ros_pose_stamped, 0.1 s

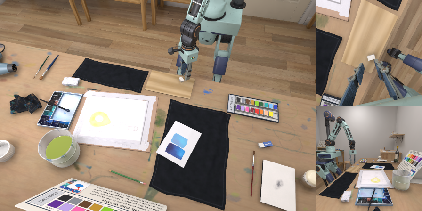R 403 -70 71, 0 1 -100, -79 -61 -1, 38. Base. Camera 1176 5 936, -52 -16 -84, -26 97 -2
pose: {position: {x: 0.4027, y: -0.0701, z: 0.0707}, orientation: {x: -0.897, y: 0.441, z: 0.000, w: 0.005}}
gripper: {position: 0.0382}
base: {forward: 0.0000, left: 0.0000, turn_left: 0.000}

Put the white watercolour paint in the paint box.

pose: {position: {x: 0.3999, y: -0.0844, z: 0.0589}, orientation: {x: -0.903, y: 0.430, z: 0.000, w: 0.002}}
